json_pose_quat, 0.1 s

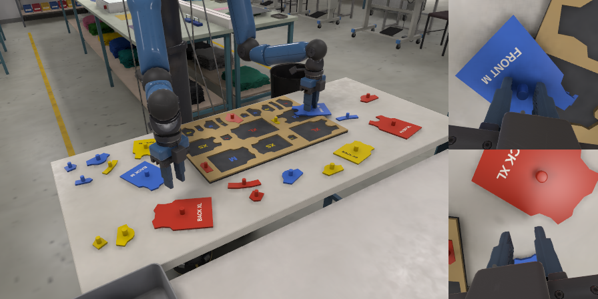R 466 -468 64, 0 0 -100, 0 -100 0, 30. L 473 219 30, 0 -1 -100, -12 -99 1, 30. Base. Camera 1100 -909 630, -60 60 -53, 73 68 -4
{"right": {"position": [0.466, -0.468, 0.064], "rotation": [0.000, -1.000, -0.002, 0.002], "gripper": 0.030}, "left": {"position": [0.473, 0.219, 0.030], "rotation": [0.003, 0.998, -0.058, -0.001], "gripper": 0.030}, "base": [0.000, 0.000, 0.000]}

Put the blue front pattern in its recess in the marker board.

{"left": {"position": [0.473, 0.219, 0.031], "gripper": 0.000}}
